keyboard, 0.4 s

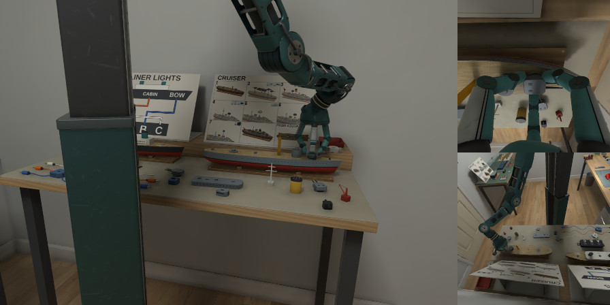R 281 240 937, 0 100 -1, 71 -1 -70, 33, tips 0 -24 152, 22 12 152, -22 13 152. Base. Camera 322, 1 26 97, 100 -2 0

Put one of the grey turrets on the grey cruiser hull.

> z6 thumb 0 -15 5 index 20 10 7 middle -20 14 9
